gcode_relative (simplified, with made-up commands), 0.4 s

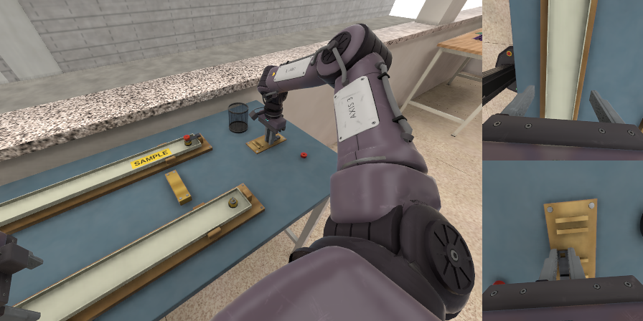R 521 -565 11, 0 0 -100, 99 -13 0, 17. L 430 175 113, 0 0 -100, 99 -12 0, 92. Base. Camera 118 -55 524, 53 -47 -70, -66 -75 0

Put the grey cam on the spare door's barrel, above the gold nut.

T1 G91 G1 X0.2 Y0.2 Z19.8 A0.0 B0.0 C0.0 S0.1
T2 G91 G1 X0.3 Y-0.3 Z-0.1
